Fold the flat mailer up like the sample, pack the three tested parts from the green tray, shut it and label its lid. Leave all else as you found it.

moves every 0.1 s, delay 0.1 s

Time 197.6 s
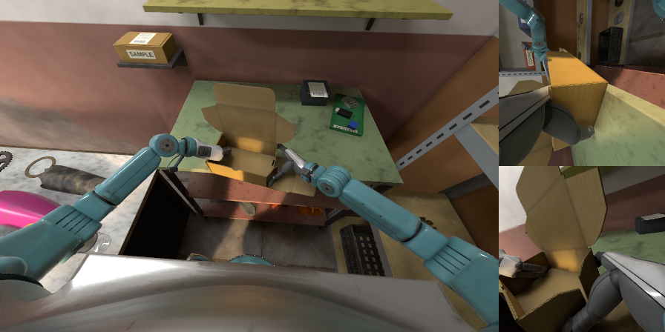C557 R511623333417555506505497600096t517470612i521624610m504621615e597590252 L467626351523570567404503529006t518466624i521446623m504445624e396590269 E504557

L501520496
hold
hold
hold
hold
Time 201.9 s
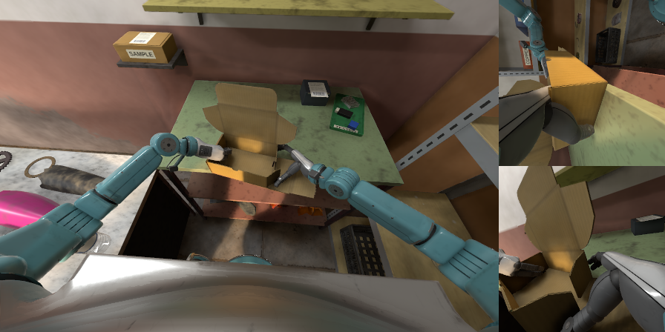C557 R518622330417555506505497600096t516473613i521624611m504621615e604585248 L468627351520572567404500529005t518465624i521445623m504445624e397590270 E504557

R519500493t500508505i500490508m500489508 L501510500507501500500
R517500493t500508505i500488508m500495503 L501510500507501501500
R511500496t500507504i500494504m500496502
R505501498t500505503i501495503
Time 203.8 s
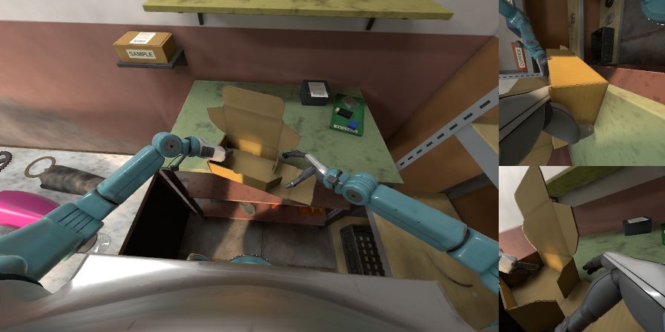C557 R527622327417555506505497600096t515485621i521609623m505609623e610580246 L468626351518570569405495530005t518465624i521445624m504444625e397590270 E504557

Rt500503501i500497501m500497501
Rt500503501m500497501
Rt500502501
Rt500500501
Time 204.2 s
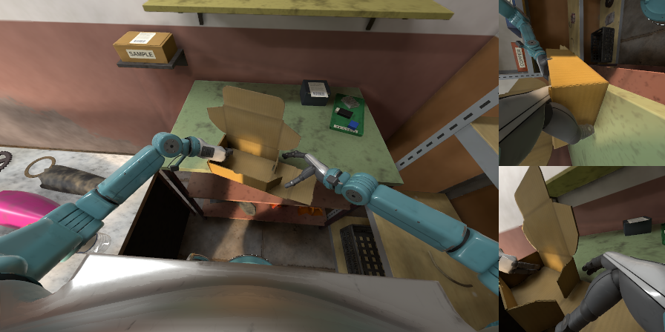C557 R527622327417555506505497600096t515487623i521606624m505607625e610580246 L468626351518570569405495530005t518465624i521445624m504444625e397590270 E504557

hold
hold
R500498499500499499500t500506502i500489502m500494501
R500495495500498497500t500511502i500484502m500488501
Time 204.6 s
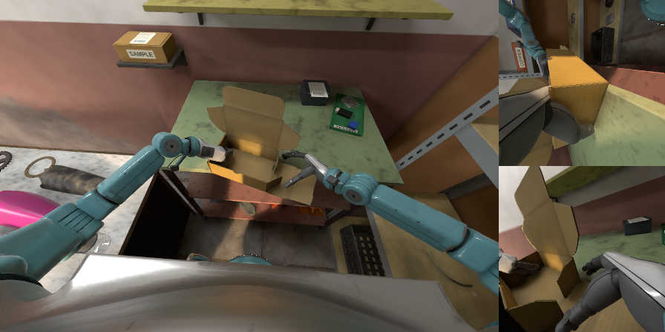C557 R527622327417555506505497600096t515487623i521606624m505606625e611579246 L468626351518570569405495530005t518465624i521445624m504444625e397590270 E504557

R498487485500496492500t500513501i500485501m500488500
R494480477500493488500t500511500i500489500m500489500
R490477476500491486500t500509500i500489500m500489500
R485477479500489486500t499511500i500496500m500488500
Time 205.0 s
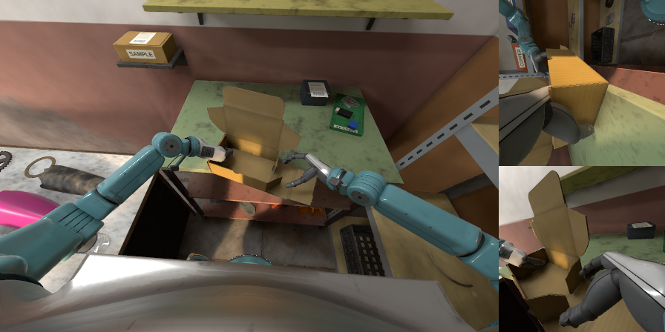C557 R526617321423564501499496600075t516501625i521588625m505593625e613578243 L468626351518570569405495530005t518465624i521445624m504444625e397590270 E504557

R482476485500487486500t500510500i500496500m500490500 L499509501
R481476491501486487500t500503500i500497500m499495500
R483481499502486488500t500502500m499497500 L499508501
R484487505503485490500i500499500 L499507500504500498500
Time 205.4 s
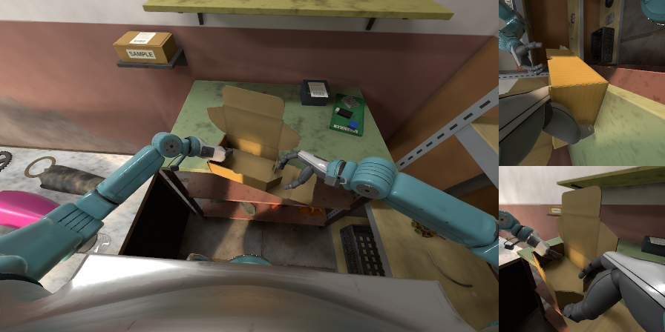C557 R520607313438578490481497598055t515511625i521582626m504581626e613574250 L468626351518570569405495530005t518465624i521445624m504444625e397590270 E504557

R486492511503485491500t500505499i500497499m500497499 L499507499504497498500
R486494514504484491500t500502500i500499500m501500500 L498507497504495499500
R486495515504484491500t500503500i500497500m500499500 L498507495504494499500
R487495514504484491500t500499500i500501500m500501500 L498507493503492499500
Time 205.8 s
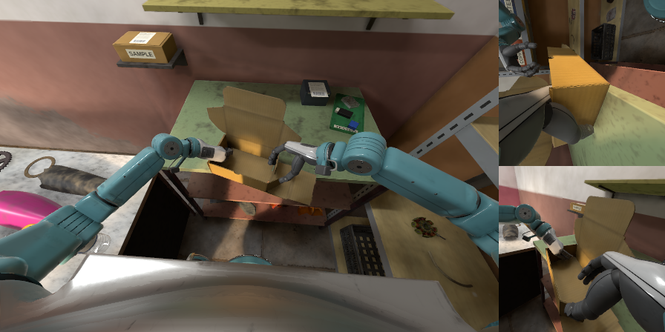C557 R514603316454587482459497591050t515514624i521579625m504579625e608572263 L468626350515570570403495525006t517464624i520444624m504443625e397591268 E504557

R487496514505484492500 L498508492503491499500
R487496514505485492500t500499500 L498507493503490500500
R487496514505485491500e481488527 L499508493502490501500
R485496514505485492500 L499507493502490501500
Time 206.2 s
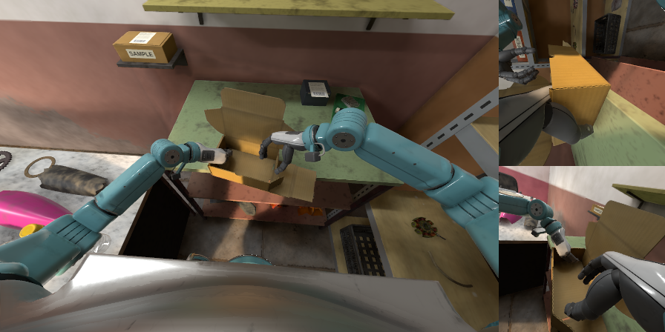C557 R509601322470593479438498579051t515514624i521579625m504580625e600569275 L467626348509569572401497516006t517464624i520444624m504442625e397593263 E504557

R482498514506485493500 L499507493502489501500t500489497m500504498
R479500514508485493500 L499507494502489502500
R476501514509485494500 L499507495502491502500
R474501514510485495500 L499507496502493502500
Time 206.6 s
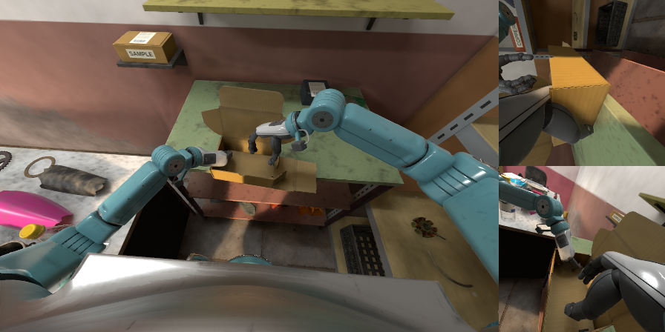C557 R501601328487598484420499560051t515513625i521580625m504580625e588565287 L467626345500569573400497503006t517464624i520444624m504443625e400597257 E504557

R474501514510485495500
R474501514510485494500
R475502514510486495500
R475503513510486495500
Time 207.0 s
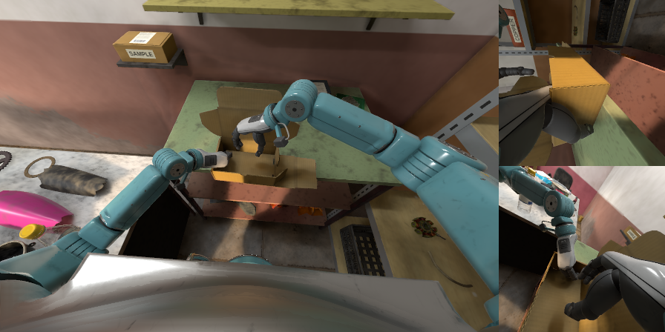C557 R491601335497600497409499541051t515513625i521580625m504580625e575562294 L466626345498568573400497500006t517464624i520444624m504443625e401598256 E504557

R475506513510486496500
R475508512511485497500
R476509512511486498500
R478508511510488498500
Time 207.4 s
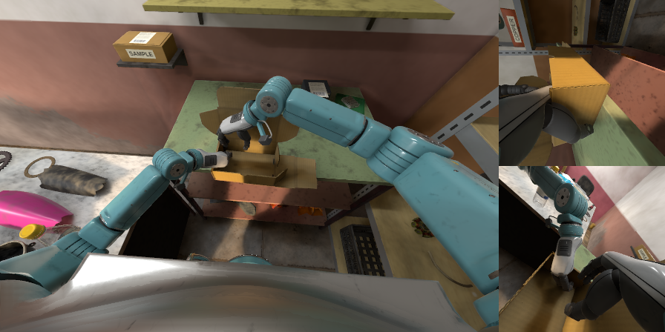C557 R481603340502600510403500523051t515514625i521580625m504580625e566561297 L467626345498568573400497500006t517464624i520444624m504443625e401598256 E504557

R485506507507492499500 Lt501489496
R493503504503495500500
R498502502501498500500
hold
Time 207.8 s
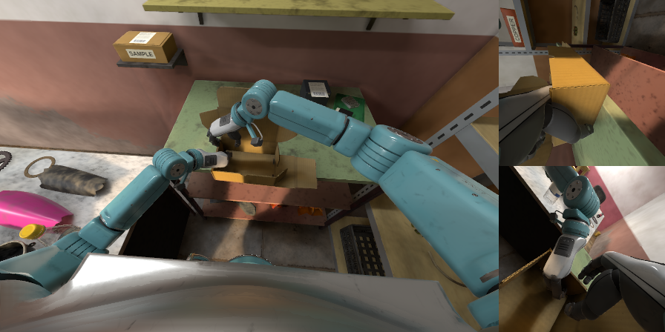C557 R475606344502598520400500509051t515514625i521580625m504580625e559561298 L466626345498568573400497500006t517464624i520444624m504443625e401598256 E504557

hold
hold
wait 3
R501500500
hold
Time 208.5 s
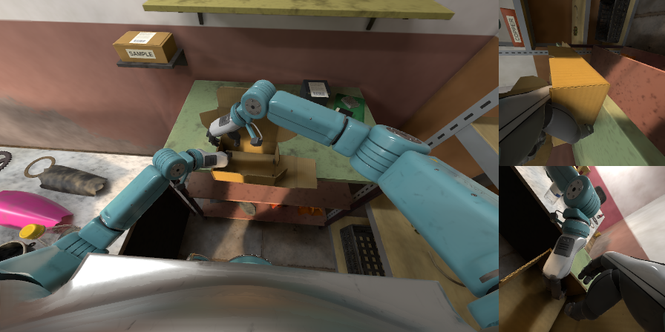C557 R474606343502598520400500509051t515514625i521580625m504580625e559561298 L466626345498568573400497500006t517464624i520444624m504443625e401598256 E504557

hold
R500500500
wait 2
R500501500499500500500
R500502500496502501500
R500504499492504501500
